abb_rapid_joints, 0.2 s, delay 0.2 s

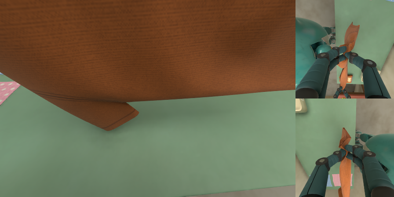R joints 118 76 -64 121 -51 103 74, 296 -181 400, 0 0 -100, -100 -7 0, 0, tips 0 -5 146, 12 8 146, -12 9 147. L joints 137 66 -73 110 -41 103 85, 272 118 471, 0 0 -100, 100 7 0, 0, tips 0 8 145, 12 -3 147, -12 -3 146. Torso joints 482. Base. Head 0 49. Camera 186 0 235, 66 0 -75, 0 -100 0
T_ROB_R: MoveAbsJ [117.6,76.0,-63.8,121.0,-51.2,102.8,73.7], vmax, fine, tool0;
T_ROB_R: g_MoveTo 0.0;
T_ROB_R: Set_thumb [0.0,-4.7,145.7];
T_ROB_R: Set_index [11.5,8.0,146.4];
T_ROB_R: Set_middle [-11.5,9.1,146.5];
T_ROB_L: MoveAbsJ [136.6,66.4,-73.4,110.3,-41.5,102.8,85.2], vmax, fine, tool0;
T_ROB_L: g_MoveTo 0.0;
T_ROB_L: Set_thumb [0.0,8.2,144.9];
T_ROB_L: Set_index [11.5,-2.8,146.5];
T_ROB_L: Set_middle [-11.5,-3.4,145.9];
Set_torso [482.2];
Set_base [0.0,0.0,0.0];
Set_head [0.1,48.8];

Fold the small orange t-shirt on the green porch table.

T_ROB_R: MoveAbsJ [118.0,77.5,-62.9,124.0,-49.4,102.1,75.5], vmax, fine, tool0;
T_ROB_R: Set_thumb [0.0,21.5,129.2];
T_ROB_R: Set_index [11.5,-12.0,136.7];
T_ROB_R: Set_middle [-11.5,-11.6,136.7];
T_ROB_L: MoveAbsJ [137.6,67.2,-72.6,112.6,-39.7,102.2,87.4], vmax, fine, tool0;
T_ROB_L: g_MoveTo 0.3;
T_ROB_L: Set_thumb [0.0,-16.1,130.3];
T_ROB_L: Set_index [11.5,17.4,135.8];
T_ROB_L: Set_middle [-11.5,14.9,136.4];
Set_base [0.0,0.1,0.0];
